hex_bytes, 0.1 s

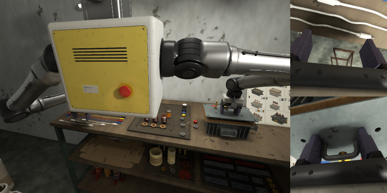R 471 425 743, 1 100 7, -96 -1 26, 69. L -464 512 886, 0 100 0, 98 0 -22, 94. Base. Camera 573, -1 38 92, 100 4 0

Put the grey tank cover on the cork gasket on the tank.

7FB7FF8068008008005EB800800800800800800000800800800
